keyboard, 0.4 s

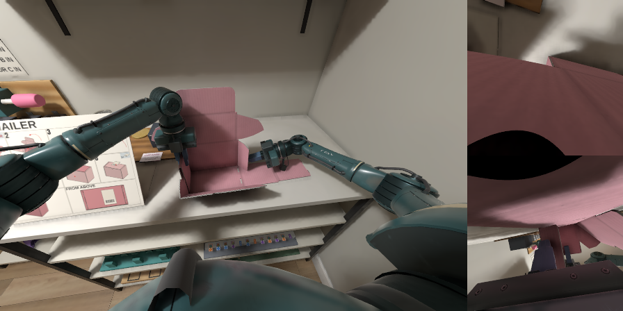R 50 428 462, -94 34 -3, 4 1 -100, 0. L -170 365 383, 0 100 -1, 98 0 18, 9. Base. Head -15 41. Camera 1290, 0 66 75, 100 0 0

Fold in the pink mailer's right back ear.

R> a41 f1 s11 e4 L> x9
